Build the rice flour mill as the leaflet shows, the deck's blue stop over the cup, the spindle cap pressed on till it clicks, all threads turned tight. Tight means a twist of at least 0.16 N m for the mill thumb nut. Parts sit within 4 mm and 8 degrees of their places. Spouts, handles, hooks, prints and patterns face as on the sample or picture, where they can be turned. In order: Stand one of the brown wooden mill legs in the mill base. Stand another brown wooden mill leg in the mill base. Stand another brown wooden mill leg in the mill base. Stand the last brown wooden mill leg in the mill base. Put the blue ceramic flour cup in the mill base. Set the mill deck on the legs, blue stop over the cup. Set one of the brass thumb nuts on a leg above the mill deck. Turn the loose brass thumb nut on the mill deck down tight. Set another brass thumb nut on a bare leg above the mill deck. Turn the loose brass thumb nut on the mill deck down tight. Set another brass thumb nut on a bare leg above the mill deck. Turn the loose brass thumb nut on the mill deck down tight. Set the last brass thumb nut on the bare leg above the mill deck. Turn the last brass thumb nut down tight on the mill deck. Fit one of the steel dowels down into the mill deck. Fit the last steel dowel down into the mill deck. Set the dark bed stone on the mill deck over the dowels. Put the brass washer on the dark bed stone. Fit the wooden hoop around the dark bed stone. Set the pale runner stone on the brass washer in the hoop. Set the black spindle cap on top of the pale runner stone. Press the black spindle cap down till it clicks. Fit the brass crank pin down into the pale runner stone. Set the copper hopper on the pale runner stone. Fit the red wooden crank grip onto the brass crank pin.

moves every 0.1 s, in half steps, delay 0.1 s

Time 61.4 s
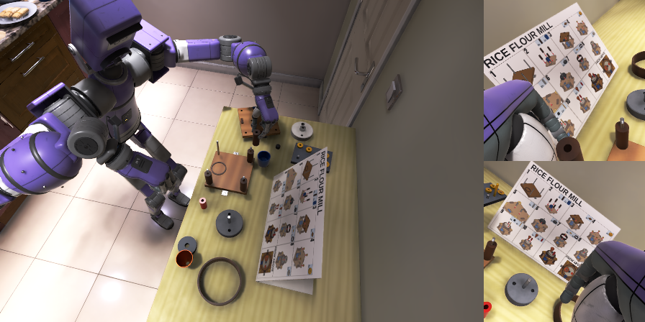C557 R450658331499600500598501480018t515524624i515570625m506543574r490540566e359633311 L513683399473594480442500581011t515472624i516437625m506455563r490457555e491662498

L396500526499516502500
L398502526499514502500
L410506524501514503500
L430512518501512503500
L456520512
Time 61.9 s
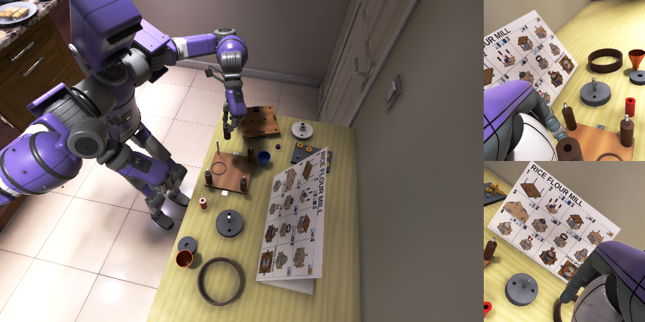C557 R450658331499600500598501480018t515524624i515570625m506543574r490540566e359633311 L488683406471594484453500588011t515472624i516437625m506455563r490457555e486662507

L479524506
L492518502500502500500
hold
hold
hold
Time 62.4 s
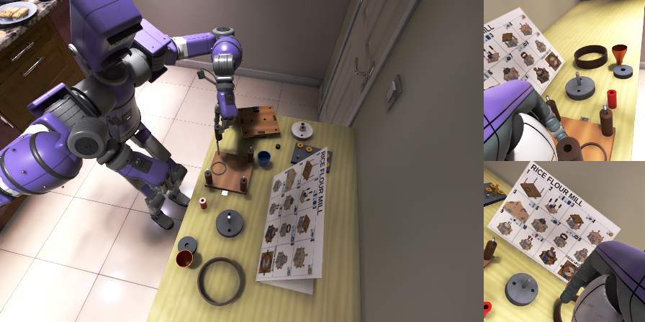C557 R450658331499600500598501480018t515524624i515570625m506543574r490540566e359633311 L483687407470594484455500589011t515472624i516437625m506455563r490457555e485663509

L501502498t503487497
L497506498
L495510497501500503500
L495510497
L495510497
L495510497
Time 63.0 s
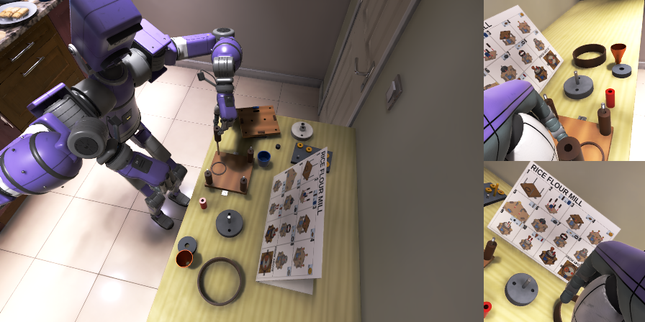C557 R450658331499600500598501480018t515524624i515570625m506543574r490540566e359633311 L482689406469594485455499589011t516472624i516437625m506455563r490457555e485664508

L497510498
L498510499
L500512500
L500512500
L500508500t500486496
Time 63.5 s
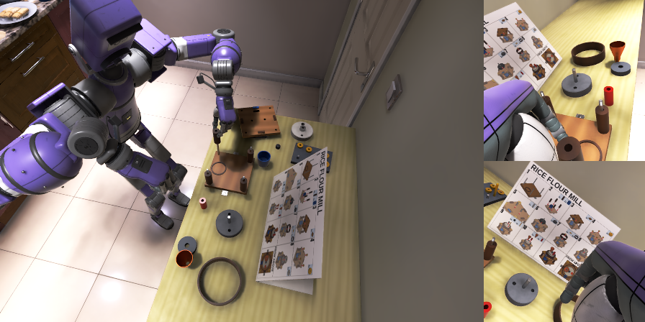C557 R450658331499600500598501480018t515524624i515570625m506543574r490540566e359633311 L482692406469594485455499589011t516472624i516437625m506455563r490457555e485665509

L500504500
hold
hold
L500502500
L500508500
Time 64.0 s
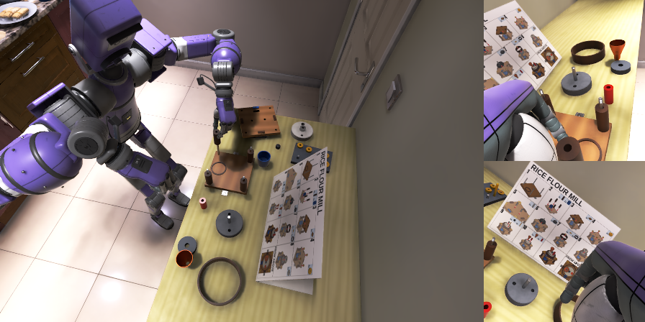C557 R450658331499600500598501480018t515524624i515570625m506543574r490540566e359633311 L482693406469594485455499589010t515472624i516437625m506455563r490457555e485665509

L500520500
L500536500e496504507
L500552500
L502562501
L500568500
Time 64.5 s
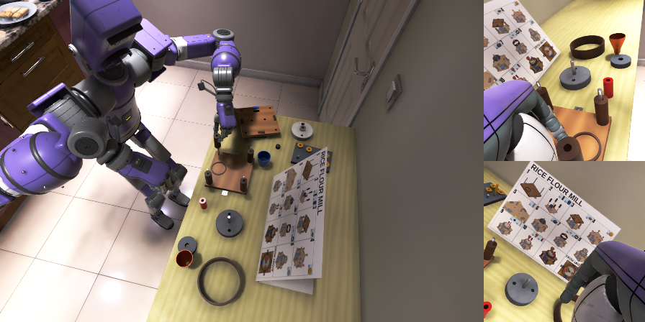C557 R450658331499600500598501480018t515524624i515570625m506543574r490540566e359633311 L481702406469594485455499589010t515472624i516437625m506455563r490457555e484668510

L500558500
L500546500
L500528500
L500516500
hold
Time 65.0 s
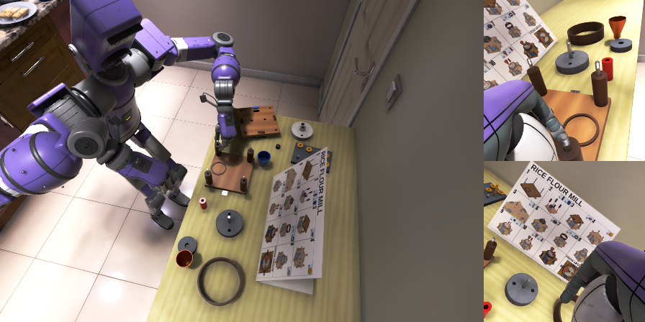C557 R450658331499600500598501480018t515524624i515570625m506543574r490540566e359633311 L481714406469594485455499589010t515472624i516437625m506455563r490457555e482672511

L500502500
Lt502487497
hold
Lt502490498i501509498
Lt500497499i500503499
Lt499500500i500499500
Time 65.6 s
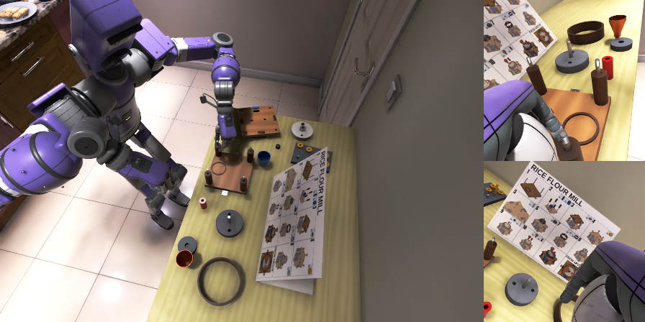C557 R450658331499600500598501480018t515524624i515570625m506543574r490540566e359633311 L482714406469594485455500589011t515472624i516437625m506455563r490457555e482672511

Lt500501500i500499500
Lt500502500i500498500
Lt500502500i500498500
Lt500503500i500496500
Lt500502500i500496500m500501503r500501503
Lm500501507r500501505
Lm500502507r500501505
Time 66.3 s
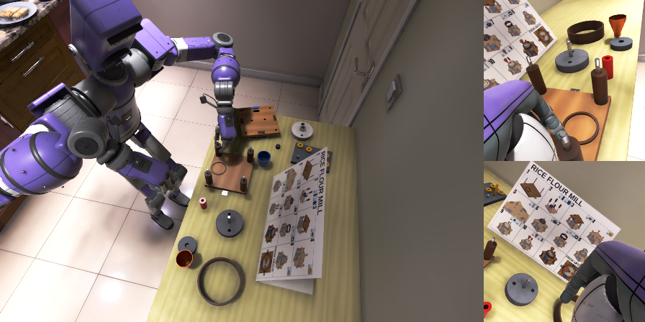C557 R450658331499600500598501480018t515524624i515570625m506543574r490540566e359633311 L481715406469594485455499589017t515476624i515432626m506456563r490457556e482672511

Lm500500506r500501506
Lm500499505r500501505
Lr500501504
hold
Lm500500501
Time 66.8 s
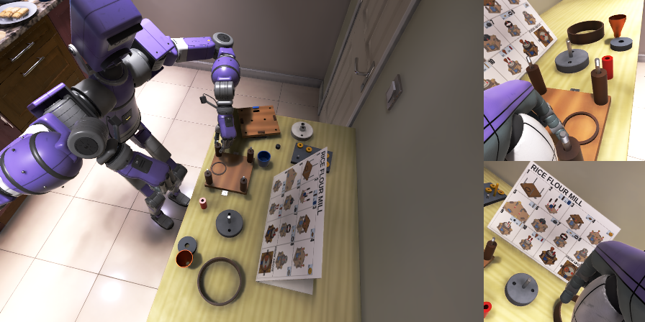C557 R450658331499600500598501480018t515524624i515570625m506543574r490540566e359633311 L481715406469594485455499589018t515476624i516430626m506456573r490459566e482672511

L500498500t500503500i499497500
L500488500t500508500i499491500
L503472499t501513500i500487500
L508454498501500498500t500515500i500485500
L516440498503498495500
L539436495506496492500
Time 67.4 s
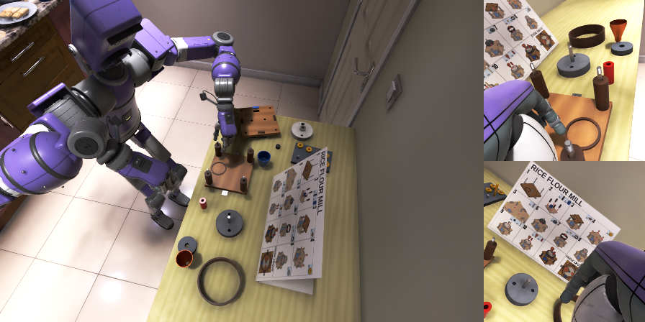C557 R450658331499600500598501480018t515524624i515570625m506543574r490540566e359633311 L482709406469594485455499589038t515489624i515416626m506456574r490459566e483670510

L565440493509494487500
L586456490510492485500e523480465
L596476490508492484500e521484466
L599492489508492484500
L598504491509492482500
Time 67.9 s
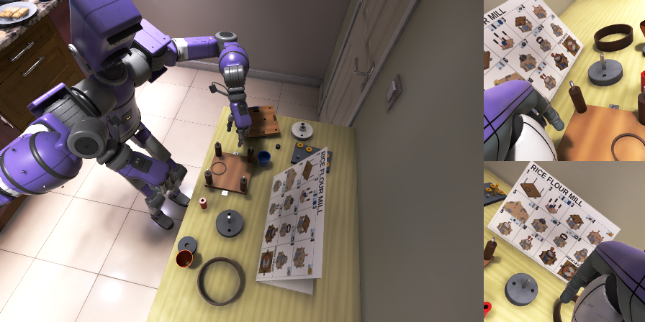C557 R450658331499600500598501480018t515524624i515570625m506543574r490540566e359633311 L503696404482598491449499586046t515495624i515412626m506456574r490459566e489665501

L595524491509492482500
L588542491509492482500
L569550493507494486500
L551550496506496487500
L534540496504496491500
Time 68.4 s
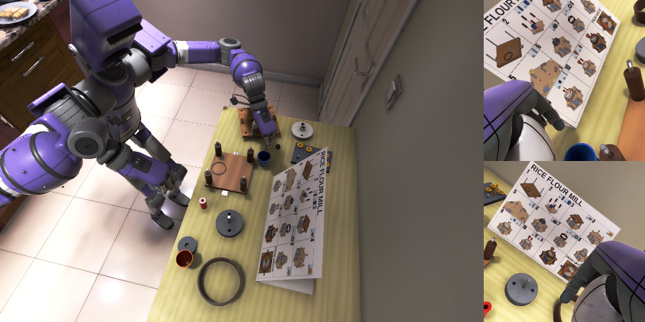C557 R450658331499600500598501480018t515524624i515570625m506543574r490540566e359633311 L526705402496600498444499583046t515495624i515412626m506456574r490459566e492669493

L521530497504496493500
L513516499
hold
L500500500
hold
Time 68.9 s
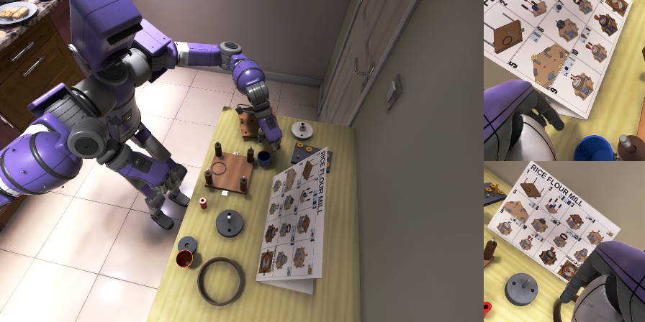C557 R450658331499600500598501480018t515524624i515570625m506543574r490540566e359633311 L530710402500600500442500581046t515495624i515412626m506456574r490459566e492670492

L498502499
L496508495
L494518491
L491532489
L491544489498500499500e497512498
L493546493
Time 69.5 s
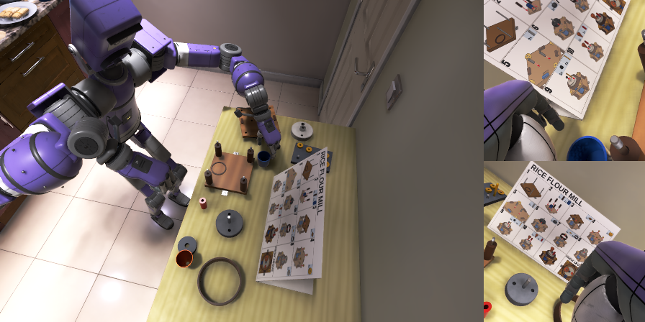C557 R450658331499600500598501480018t515524624i515570625m506543574r490540566e359632311 L528715400500600500442500581046t515495624i515412626m506456574r490459566e491672491

L497540498
L498528499
L500518500
hold
L500502500
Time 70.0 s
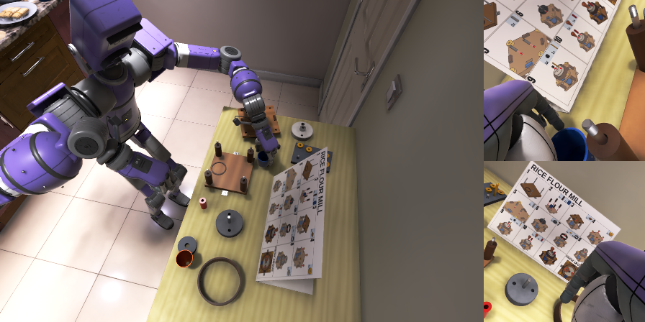C557 R450658331499600500598501480018t515524624i515570625m506543574r490540566e359632311 L528722399500600500442500581046t515495624i515412626m506456574r490459566e491675491

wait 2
Lt500494500i500504500
hold
Lt500494500i500504500
Lt500496500i500504500
Lt500497500i500504500
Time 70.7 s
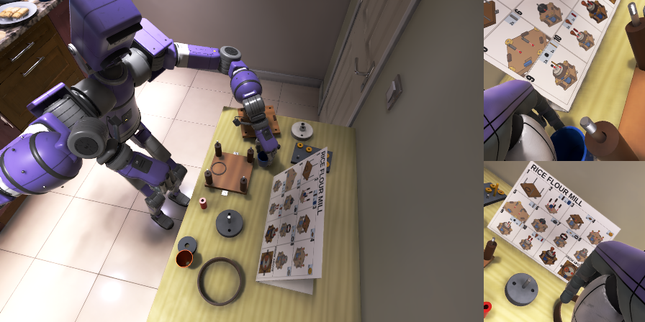C557 R450658331499600500598501480018t515524624i515570625m506543574r490540566e359632311 L528723399500600500442500581035t515487624i515418626m506456574r490459566e491675491

Lt500497500i500504500
Lt500497500i500505500
Lt500496500i500505500
Lt500499500i500502500
Lt501494499i501505499m500500498r500500499
Lt501490499i501509499m500500497r500500497
Lm500500497
Lt501489499i501511499m500500497r500500497
Lm500500497r500500497
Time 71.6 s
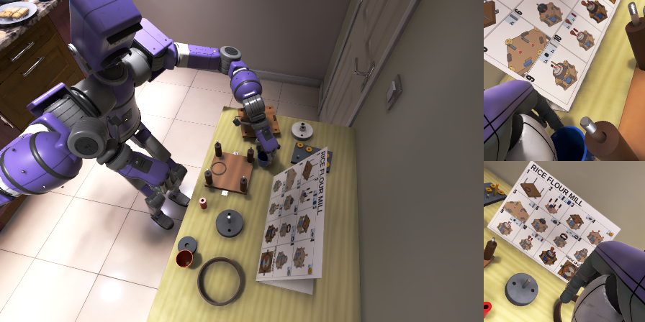C557 R450658331499600500598501480018t515524624i515570625m506543574r490540566e359632311 L528723399500600500442500581031t515485624i515421625m506456570r490459562e491675491

Lm500500497
Lm500500497r500500497
hold
L500492500m500500497r500499497
L500480500
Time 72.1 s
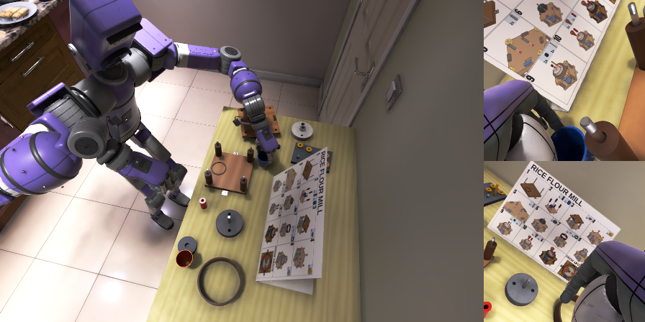C557 R450658331499600500598501480018t515524624i515570625m506543574r490540566e359632311 L528722399500600500442500581031t515485624i515422625m506456566r490459558e491675491

L500460500
L500440500m500499498r500499499
L500418500
L500402500
L496392499
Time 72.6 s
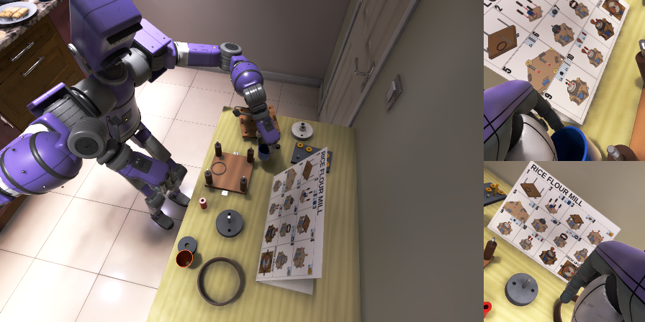C557 R450658331499600500598501480018t515524624i515570625m506543574r490540566e359632311 L528708399500600500442501581031t515485624i515422626m506455563r490458556e492670491

L489390498e512452489
L465412491e509458489
L427454483
L400486477
L390498474
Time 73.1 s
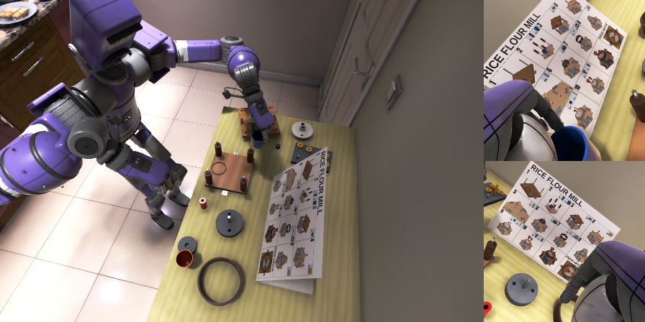C557 R450658331499600500598501480018t515524624i515570625m506543574r490540566e359632311 L517687397501600500442501581031t515485624i515422626m506455563r490458556e494661489

L392500474
L394500475
L394508475
L402522478e507504457
L427550483
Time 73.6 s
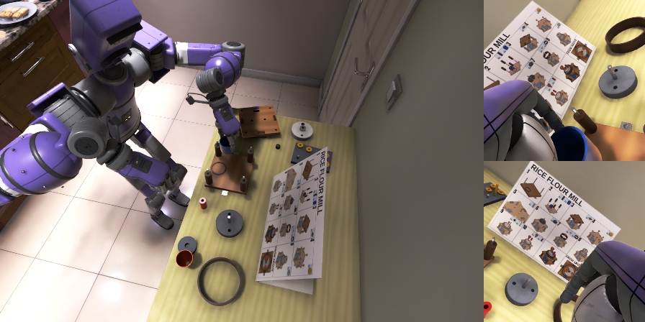C557 R450658331499600500598501480018t515524624i515570625m506543574r490540566e359632311 L486689390501600499442501581031t515485624i515422626m506455563r490458556e496662479

L463582490
L491594499
L501586503
L502570501
L500550500
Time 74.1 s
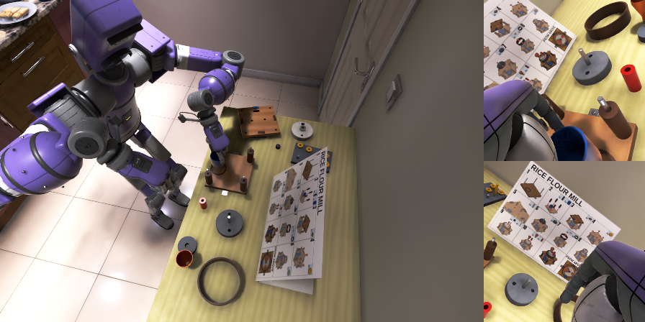C557 R450658331499600500598501480018t515524624i515570625m506543574r490540566e359633311 L481710389500600500442500581031t515485624i515422626m506455563r490458556e494674479

L500528500
L500512500
hold
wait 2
L500502500
L500506500
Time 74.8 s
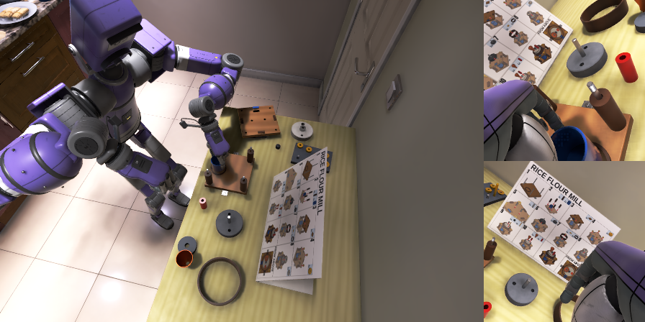C557 R450658331499600500598501480018t515524624i515570625m506543574r490540566e359633311 L481714389500600500442500581031t515485624i515422626m506455563r490458556e493676480

L500510500
L500512500
L500512500
L500512500
L500512500e500498500
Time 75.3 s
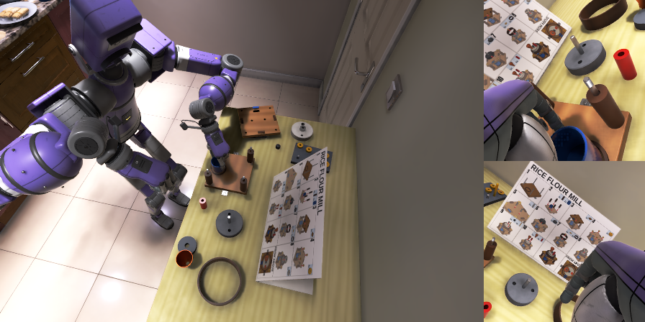C557 R450658331499600500598501480018t515524624i515570625m506543574r490540566e359633311 L481717389500600500442500581031t515485624i515422626m506455563r490458556e492677480

L500510500
L502506501
L500504500
L500500500
hold
hold
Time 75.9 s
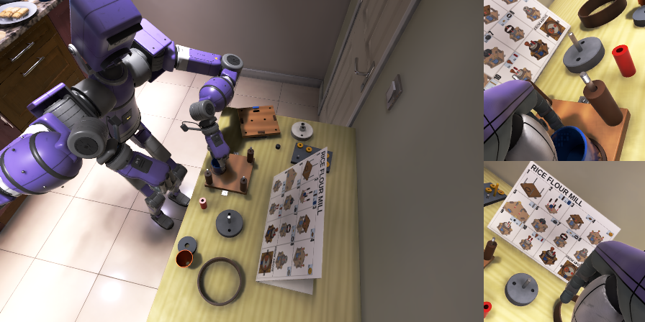C557 R450658331499600500598501480018t515524624i515570625m506543574r490540566e359633311 L481718389500600500442500581031t515485624i515422625m506455563r490457556e492677480

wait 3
Lt501491499i500509499r500499500
Lt500496500i500504500
Lt500501500i500499500r500501500
Lt500501500r500501500
Lt500502500i500498500
Lt500502500i500498500
Lt500503500i500497500
Lm500501504r500501503
Li500499500m500500506r500501505
Lm500500506r500501505
Lm500500506r500501506
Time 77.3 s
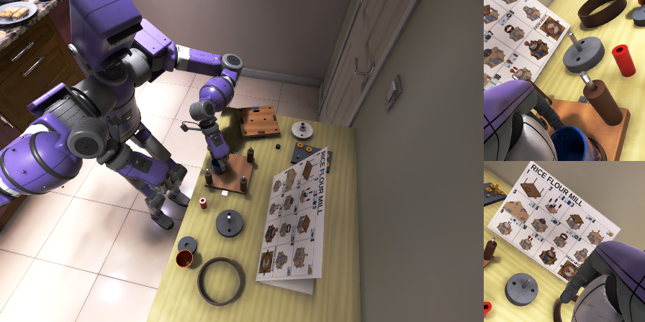C557 R450658331499600500598501480018t515524624i515570625m506543574r490540566e359633311 L481719389500600500442500581038t515489624i515417626m506456567r490459559e492677480

Lm500501505
Lr500500503
Lm500500502
L500490500r500500501
L502476501
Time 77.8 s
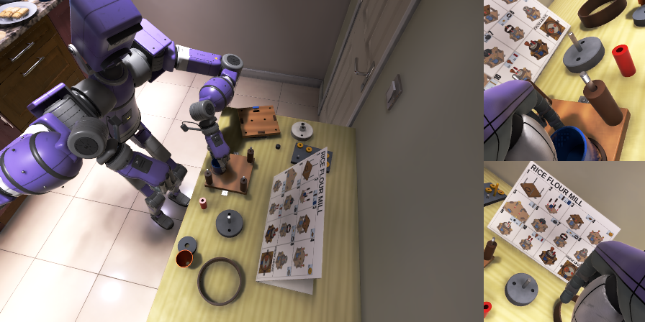C557 R450658331499600500598501480018t515524624i515570625m506543574r490540566e359633311 L481718389500600500442500581038t515490624i515417626m506456574r490460565e492677480

L506458506
L510444514
L519432529502500501500
L530422542
L534422549
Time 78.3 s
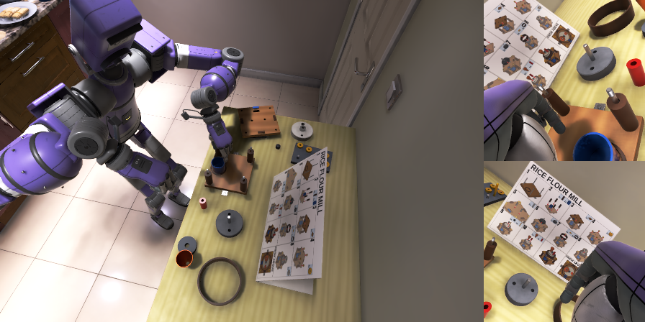C557 R450658331499600500598501480018t515524624i515570625m506543574r490540566e359633311 L485705393500600500442500581038t515490624i515417626m506456574r490460566e494671483

L536422551e493448553
L536420551
L536420551
L538420552
L536422551
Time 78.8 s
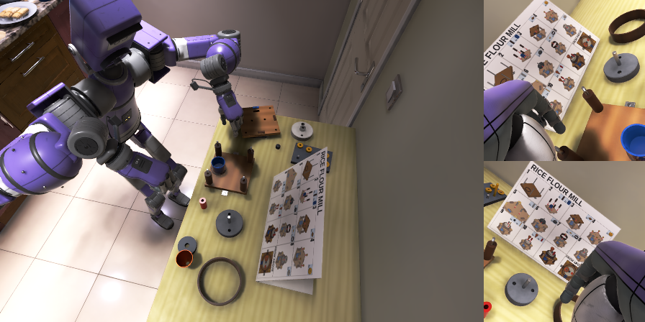C557 R450658331499600500598501480018t515524624i515570625m506543574r490540566e359632311 L495681408500600500442500581038t515490624i515417626m506456574r490460566e491657499

L536420551
L536418551
L532430543
L528442538
L522456529
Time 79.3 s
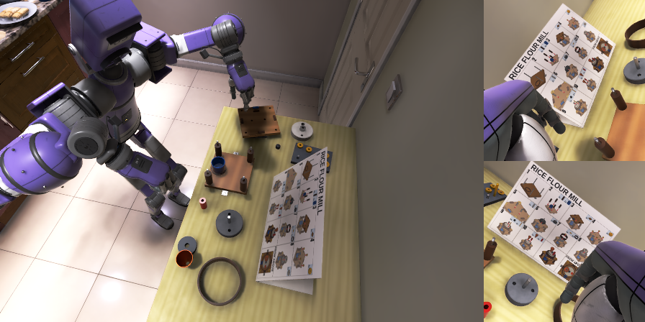C557 R450658331499600500598501480018t515524624i515570625m506543574r490540566e359632311 L504662420500600500442500581038t515490624i515417626m506456574r490460566e488650506

L516468520
L508482510
hold
L500500500
hold
hold
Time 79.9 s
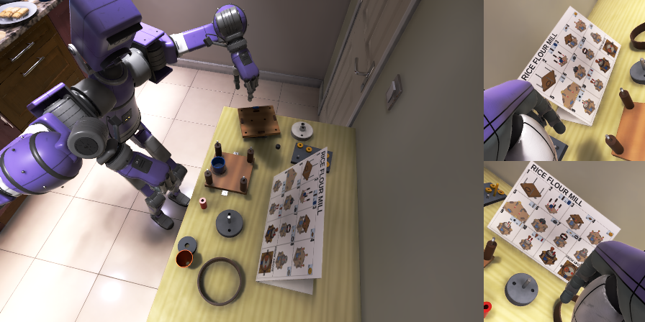C557 R450658331499600500598501480018t515524624i515570625m506543574r490540566e359632311 L506658423500600500442500581038t515490624i515417626m506456574r490460566e488649506

B500500505
B500500516
B500500529
B500500543
B500500553
B500500563
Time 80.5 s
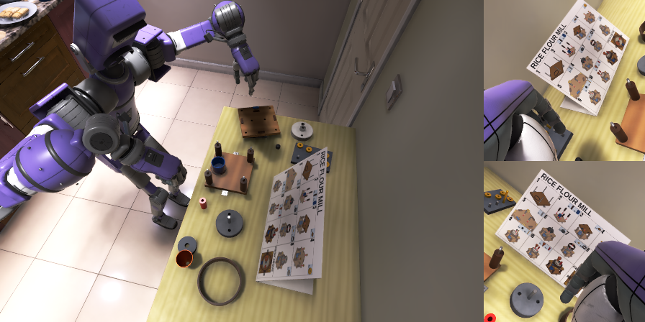C557 R460658338499600500599501490018t515524624i515570625m506543574r490540566e375632309 L507658435500600500434500575038t515490624i515417626m506456574r490460566e478649518

B500499569
B500499575
B500500578
B500500576
B500500573
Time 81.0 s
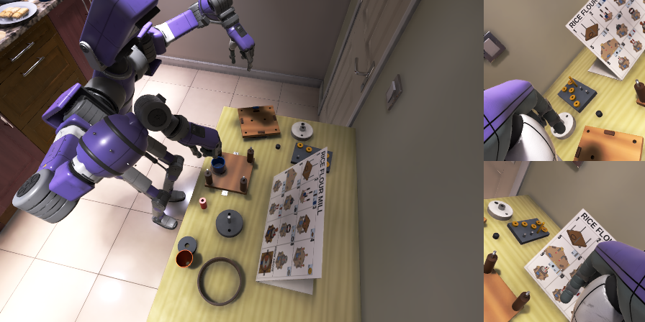C557 R481658360499600500599501514018t515524624i515570625m506543574r490540566e402632311 L503658465500600500418500557038t515490624i515417626m506456574r490460566e458649538

B500499570
B500499562
B500500553
B500500540
B500500529
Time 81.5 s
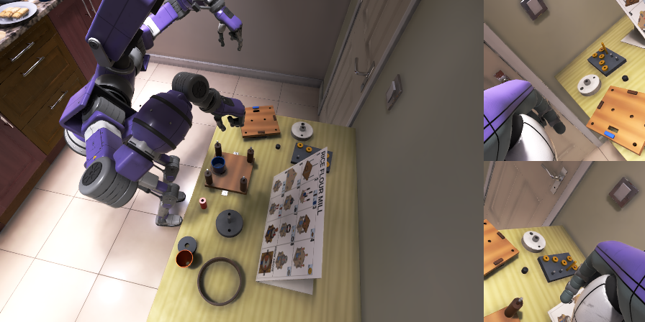C557 R496658386499600500593501537018t515524624i515570625m506543574r490540566e431632320 L492658493500600500407500536038t515490624i515417626m506456574r490460566e432649553

B500500514
hold
hold
hold
hold
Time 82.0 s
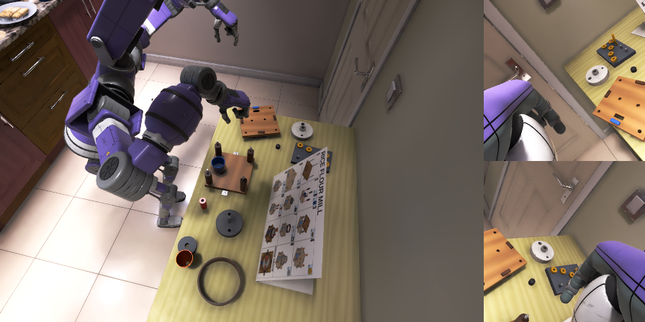C557 R499658392499600500591501542018t515524624i515570625m506543574r490540566e437632323 L489658499500600500405500531038t515490624i515417626m506456574r490460566e425649556

R501508506500504500500t500496501i500504500 L509510497499502502500t500497500i500503500
R502518511503510499500t500493501i500506500 L520520492497504501500t500495500i500505500
R504530519506516499500 L533534486496506502500
R505540525507522500500t500497500 L546546482493508503500t500496500i500504500
R508554532508530498500 L559560477491510503500t500498500i500503500
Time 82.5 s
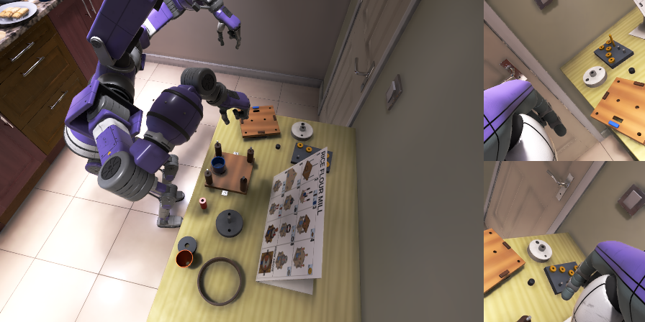C557 R499661395500600502593500536026t515518625i515575625m506543574r490540566e438633323 L493662498499600499406499534032t515486624i515421626m506456574r490460566e427651555

R508562539510534499500 L568570473489512505500t501493499i501508499m500500498r500500498
R508566542511536498500 L573576474489512505500t501500500i500501500m500501500r500500501
R508568542511536498500e540500529 L575578471489512505500t500501500i500498500m500500501r500500501
R507566541511536498500e543498533 L572576471491512503500t499502500
R507564541511538498500 L572574471491512503500
